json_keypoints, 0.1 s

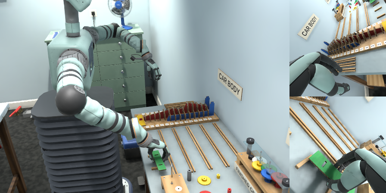R 358 -397 18, 2 1 -100, 99 14 2, 27, tips 13 19 104, 17 59 105, 3 59 105. L 408 192 137, 0 0 -100, -70 71 0, 30, tips 12 -18 105, 18 -60 106, 4 -61 105. Base. Camera 265 -1309 751, 5 90 -43, 100 -8 -5
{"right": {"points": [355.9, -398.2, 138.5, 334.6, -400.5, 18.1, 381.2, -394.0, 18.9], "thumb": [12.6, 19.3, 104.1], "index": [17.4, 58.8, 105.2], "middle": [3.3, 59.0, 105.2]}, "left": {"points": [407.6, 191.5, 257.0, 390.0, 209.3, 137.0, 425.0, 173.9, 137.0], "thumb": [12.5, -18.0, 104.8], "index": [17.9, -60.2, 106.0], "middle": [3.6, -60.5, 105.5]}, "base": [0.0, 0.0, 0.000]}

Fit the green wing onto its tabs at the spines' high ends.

{"right": {"points": [363.2, -389.2, 141.0, 349.1, -390.5, 20.7, 381.3, -386.0, 21.3], "thumb": [12.9, 27.2, 102.4], "index": [18.0, 53.5, 104.3], "middle": [3.4, 55.6, 104.2]}, "left": {"points": [407.5, 191.6, 257.0, 389.9, 209.4, 137.0, 425.1, 173.8, 137.0], "thumb": [12.2, -18.1, 104.8], "index": [17.9, -60.3, 106.0], "middle": [3.9, -60.9, 105.4]}, "base": [0.0, -0.1, 0.000]}
